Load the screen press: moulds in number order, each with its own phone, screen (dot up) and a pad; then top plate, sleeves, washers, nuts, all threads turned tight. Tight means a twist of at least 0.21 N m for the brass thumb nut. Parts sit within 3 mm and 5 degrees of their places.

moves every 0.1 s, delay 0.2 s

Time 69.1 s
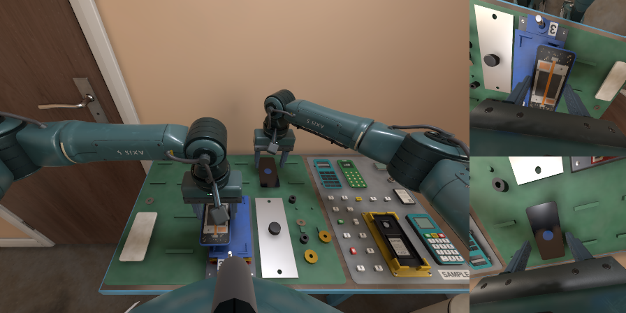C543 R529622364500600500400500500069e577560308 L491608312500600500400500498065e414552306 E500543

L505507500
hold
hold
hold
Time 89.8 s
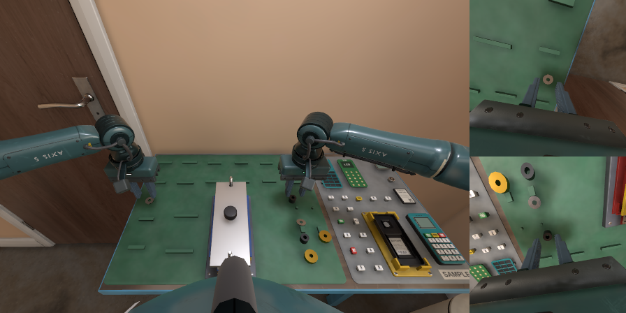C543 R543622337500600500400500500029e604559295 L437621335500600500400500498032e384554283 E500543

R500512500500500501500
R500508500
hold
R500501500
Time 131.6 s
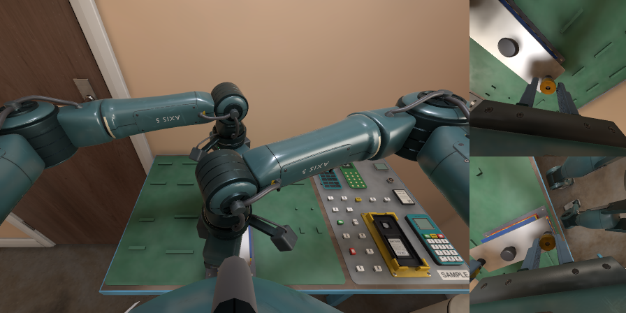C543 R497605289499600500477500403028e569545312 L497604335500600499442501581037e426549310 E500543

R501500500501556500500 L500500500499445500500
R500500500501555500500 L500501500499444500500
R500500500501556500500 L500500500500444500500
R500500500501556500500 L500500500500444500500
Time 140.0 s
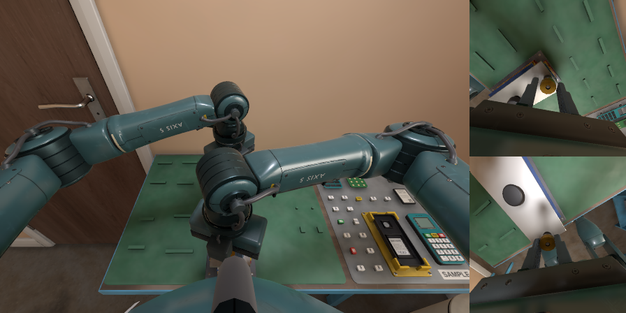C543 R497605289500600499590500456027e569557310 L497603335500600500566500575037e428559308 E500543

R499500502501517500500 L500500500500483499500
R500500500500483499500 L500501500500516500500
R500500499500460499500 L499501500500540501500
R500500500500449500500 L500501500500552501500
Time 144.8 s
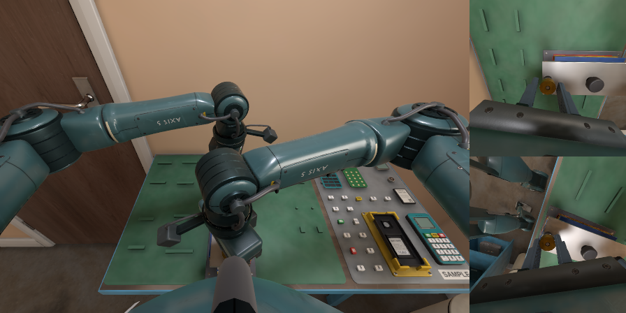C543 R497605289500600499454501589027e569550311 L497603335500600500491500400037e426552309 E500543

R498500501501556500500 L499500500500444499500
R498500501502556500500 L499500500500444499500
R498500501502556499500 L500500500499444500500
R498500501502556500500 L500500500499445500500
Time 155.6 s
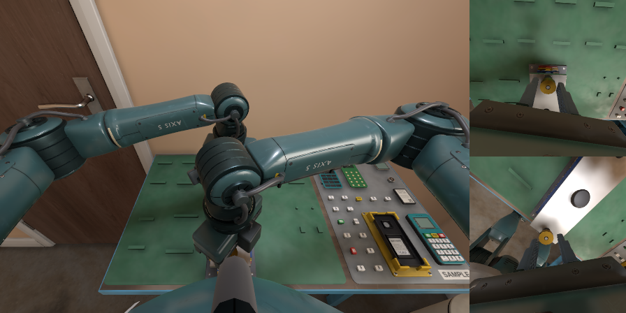C543 R499599289501600500559500580038e571549311 L497604335500600500600500492037e427555309 E500543

R554494505 L500500500499453500500
R554494506 L501500500500454500500
R554494506 L500500500500454500500
R554494506 L500500499500453500500
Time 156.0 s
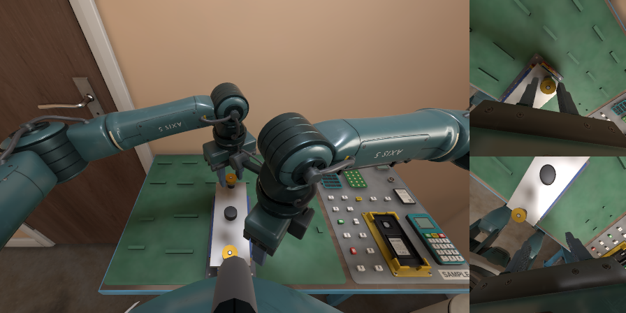C543 R518594291500600500560500580070e592546304 L496604335500600500582500558037e427557309 E500543

R552494505 L500500500500453500500
R549495505 L500500500500459499480
R537496504 L500500500500487500500
R524497502 L500500500500518500500
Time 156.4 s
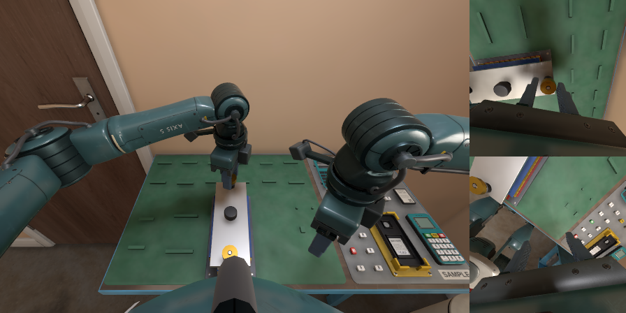C543 R542591294501600500559500580070e616545286 L496604335499600500525500597037e428559308 E500543

R511499501 L500500500500540500500
R503500501 L499500500500551501500
L500500500500555501500
L500500500500556501500
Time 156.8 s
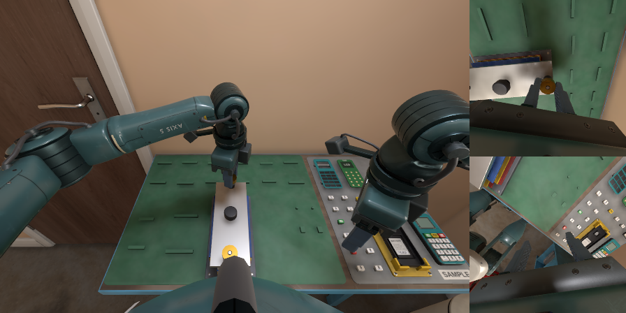C543 R554590295501600500559499580070e624545274 L497604335500600500539500592028e427559308 E500543

L500500500500556501500
L500500500500556501500
L500500500501557501500
L500501500501556501500
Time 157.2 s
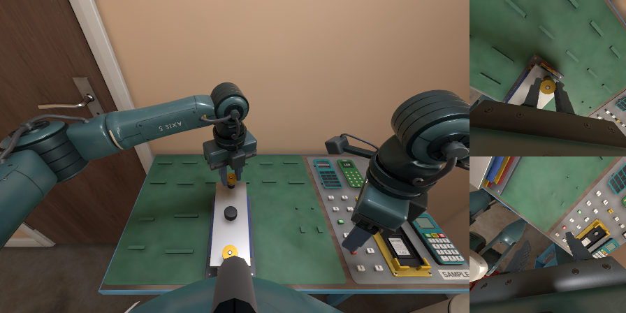C543 R554590295501600500559499580070e624545274 L497604335500600500594500534027e427556309 E500543

L500501500500556501500
L500501500500556501500
L500501500500556501500
L500500500501554501500
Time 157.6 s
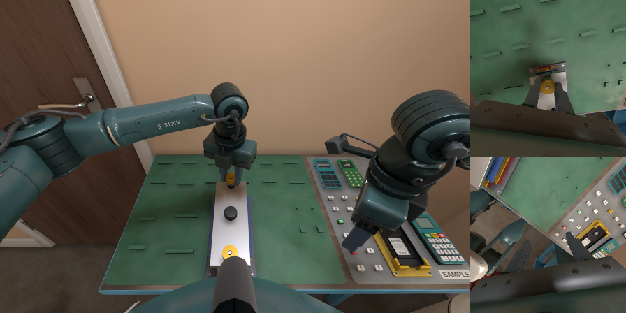C543 R554590295501600500560499580070e624545274 L497604335500600500588500453027e427554309 E500543

L500500500501544500500
L500500500500533500500
L500500500500488500500
hold
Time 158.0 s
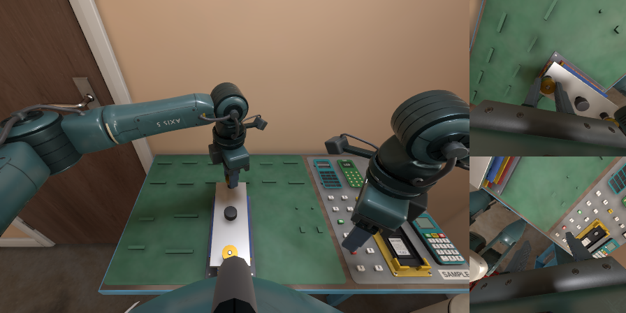C543 R554590295501600500560499580070e624545274 L497604335501600500533500406028e426552309 E500543

hold
hold
hold
L500500500500500500511
hold
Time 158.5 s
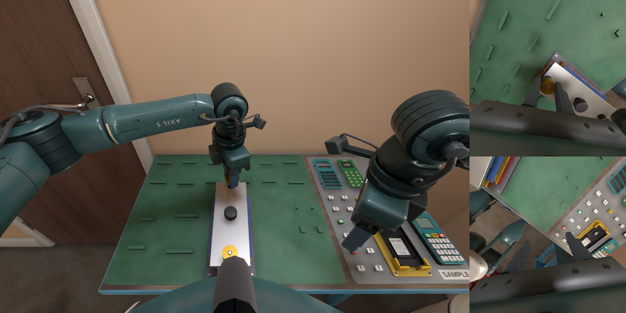C543 R554590295501600500560499580070e624545274 L497604335501600500542500409028e426552309 E500543

hold
hold
L500497500
L500490500
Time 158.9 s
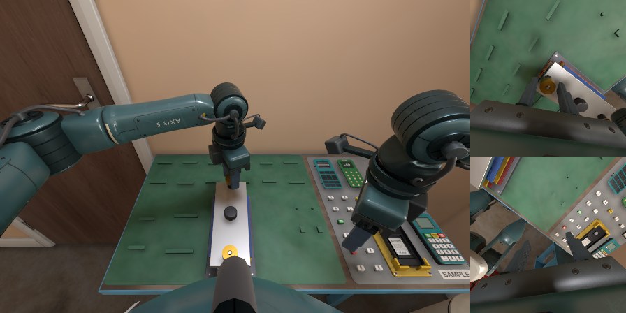C543 R554590295501600500560499580070e624545274 L497604335501600500542500409039e426552309 E500543

L496483500
L488478499
L476479499500500500532
L462486498
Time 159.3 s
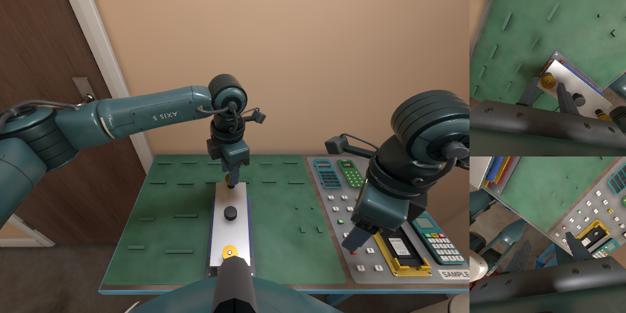C543 R554590295501600500560499580070e624545274 L495599335501600500542500409039e426551309 E500543

L453493498
L451495498
L450495497
L450495497
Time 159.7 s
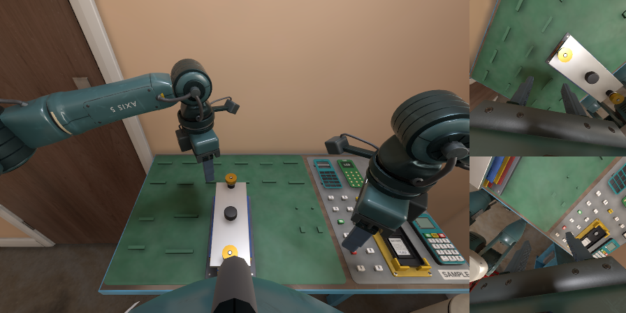C543 R554590295501600500560499580070e624545274 L479593334501600501542500409061e412548305 E500543

L450495498
L452496498
L460496498
L472497498
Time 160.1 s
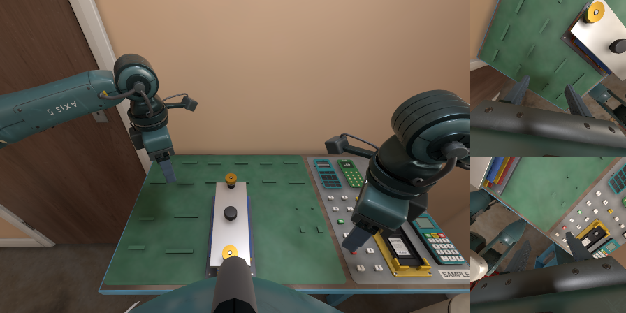C543 R554590295501600500560499580070e624545274 L457591333501600501542500409071e395547295 E500543

L485498499
L494500500
hold
L500500501
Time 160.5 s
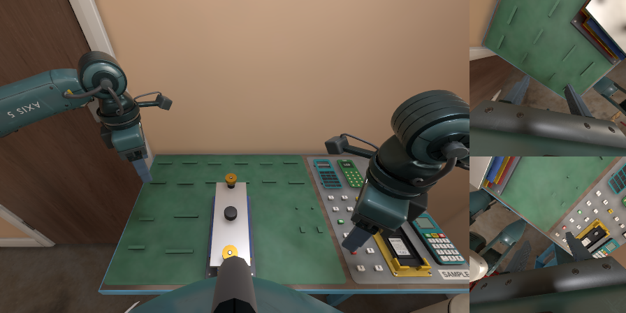C543 R554590295501600500560499580070e624545274 L446590332501600500542500409071e387546288 E500543

hold
hold
L500500500
hold
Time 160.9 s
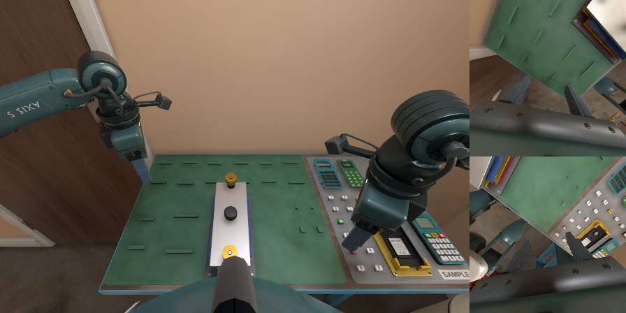C543 R554590295501600500560499580070e624545274 L446590332501600500542500409071e387546287 E500543

hold
hold
hold
hold
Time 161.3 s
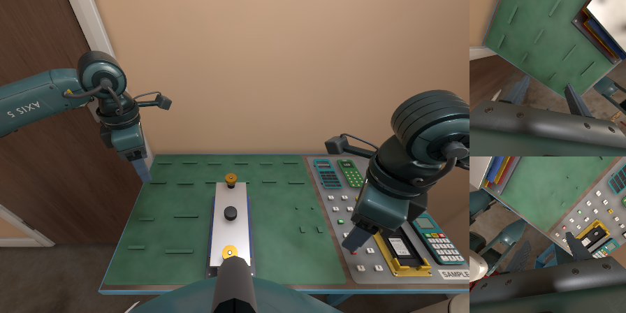C543 R554590295501600500560499580070e624545274 L446590332501600500542500409071e387546287 E500543

hold
hold
hold
hold
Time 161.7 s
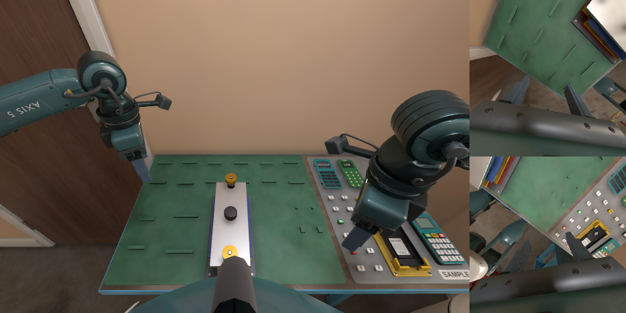C543 R554590295501600500560499580070e624545274 L446590332501600500542500409071e387546287 E500543

done
